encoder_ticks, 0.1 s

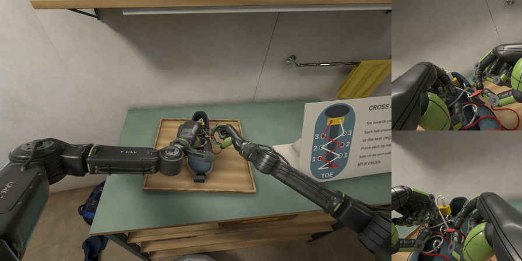R joints 35 41 -57 98 1 -6 103, 546 -50 96, 25 85 -46, 92 -5 40, 0, tips 17 37 106, 20 53 109, 6 46 62, -10 44 55, -22 42 50. L joints 69 29 -97 110 -8 -64 106, 542 -10 105, 51 -32 -80, -83 7 -56, 2, tips 17 -34 106, 18 -60 108, 7 -44 75, -10 -41 66, -21 -39 60. Torso joints 383. Base. Camera 104 1 574, 71 1 -71, 2 -100 0
2445,2519,1399,3164,2061,1979,3224,0,17,37,106,20,53,109,6,46,62,-10,44,55,-22,42,50,2838,2383,939,3296,1952,1324,3258,2,17,-34,106,18,-60,108,7,-44,75,-10,-41,66,-21,-39,60,383,0,0,2048

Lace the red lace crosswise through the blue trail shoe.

2445,2511,1399,3165,2060,1970,3221,0,18,47,100,21,42,102,6,45,62,-10,44,55,-22,42,50,2838,2383,939,3296,1952,1324,3258,2,17,-34,106,18,-60,108,7,-43,74,-10,-40,65,-21,-39,60,383,0,0,2048
